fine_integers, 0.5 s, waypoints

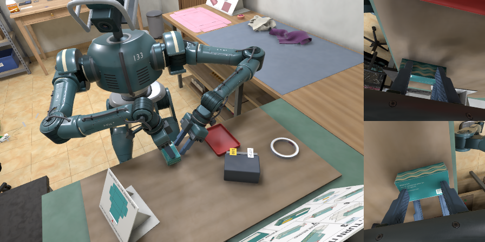R 416 105 50, -5 26 -97, -98 -19 0, 56. L 406 147 33, 15 -64 -75, 98 22 1, 40. Base. Camera 1005 98 693, -74 9 -66, 20 98 -9
41578,10500,5049,-22852,18768,3020,5596,40586,14667,3332,15694,19618,-5852,4038,0,0,0

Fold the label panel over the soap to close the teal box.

41686,10406,7015,-22999,19170,2493,7596,40742,17619,7579,16065,21492,-4520,3185,-26,11,3
